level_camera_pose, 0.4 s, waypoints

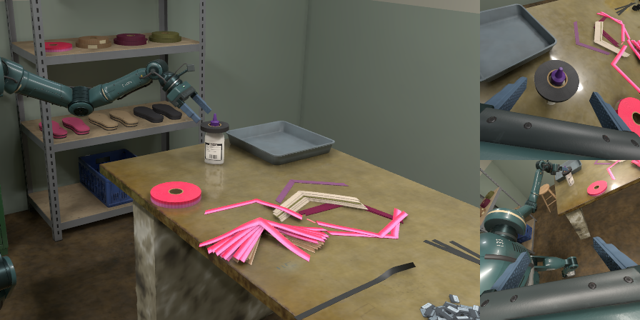R -802 297 1297, 54 55 64, 60 28 -75, 110. L -109 534 1818, 73 66 -19, -25 -1 -97, 110. Camera 705, 1 36 93, 100 -3 0
R300574574554555564560528425110 L473634704573566481475499403110

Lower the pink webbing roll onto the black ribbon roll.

L458642669567565463452498412076
